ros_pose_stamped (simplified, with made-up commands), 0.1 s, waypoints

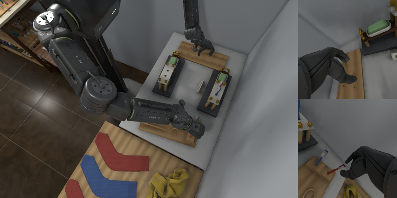R 669 -220 198, 0 0 -100, 99 17 0, 13, tips 13 21 104, 13 58 105, 5 36 62, -8 34 55, -18 33 50. L 554 269 122, 1 0 -100, -87 -50 0, 50, tips 12 -8 105, 20 -71 105, 5 -71 106, -8 -34 55, -18 -32 50. Base. Camera 613 -443 978, -25 32 -92, 88 46 -8
right_pose: {position: {x: 0.6692, y: -0.2200, z: 0.1981}, orientation: {x: -0.646, y: -0.763, z: 0.000, w: 0.003}}
right_gripper: {position: 0.0133}
right_thumb: {thumb_x: 0.0127, thumb_y: 0.0211, thumb_z: 0.1044}
right_index: {index_x: 0.0128, index_y: 0.0576, index_z: 0.1055}
right_middle: {middle_x: 0.0050, middle_y: 0.0364, middle_z: 0.0624}
right_ring: {ring_x: -0.0084, ring_y: 0.0337, ring_z: 0.0554}
right_little: {little_x: -0.0180, little_y: 0.0329, little_z: 0.0503}
left_pose: {position: {x: 0.5543, y: 0.2689, z: 0.1219}, orientation: {x: 0.865, y: -0.502, z: 0.003, w: 0.000}}
left_gripper: {position: 0.0503}
left_thumb: {thumb_x: 0.0125, thumb_y: -0.0078, thumb_z: 0.1046}
left_index: {index_x: 0.0195, index_y: -0.0707, index_z: 0.1051}
left_middle: {middle_x: 0.0049, middle_y: -0.0706, middle_z: 0.1056}
left_ring: {ring_x: -0.0080, ring_y: -0.0341, ring_z: 0.0554}
left_little: {little_x: -0.0179, little_y: -0.0324, little_z: 0.0496}
base: {forward: 0.0000, left: 0.0000, turn_left: 0.000}

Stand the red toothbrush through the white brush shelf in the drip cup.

right_pose: {position: {x: 0.6697, y: -0.2199, z: 0.1812}, orientation: {x: -0.643, y: -0.766, z: -0.003, w: 0.002}}
right_gripper: {position: 0.0130}
right_thumb: {thumb_x: 0.0128, thumb_y: 0.0212, thumb_z: 0.1044}
right_index: {index_x: 0.0123, index_y: 0.0576, index_z: 0.1056}
right_middle: {middle_x: 0.0049, middle_y: 0.0372, middle_z: 0.0624}
right_ring: {ring_x: -0.0084, ring_y: 0.0331, ring_z: 0.0553}
right_little: {little_x: -0.0178, little_y: 0.0330, little_z: 0.0504}
left_pose: {position: {x: 0.5545, y: 0.2692, z: 0.1215}, orientation: {x: 0.865, y: -0.502, z: 0.003, w: 0.000}}
left_gripper: {position: 0.0504}
left_thumb: {thumb_x: 0.0125, thumb_y: -0.0076, thumb_z: 0.1044}
left_index: {index_x: 0.0195, index_y: -0.0709, index_z: 0.1051}
left_middle: {middle_x: 0.0049, middle_y: -0.0708, middle_z: 0.1056}
left_ring: {ring_x: -0.0081, ring_y: -0.0341, ring_z: 0.0549}
left_little: {little_x: -0.0177, little_y: -0.0324, little_z: 0.0496}
base: {forward: 0.0000, left: 0.0002, turn_left: 0.001}
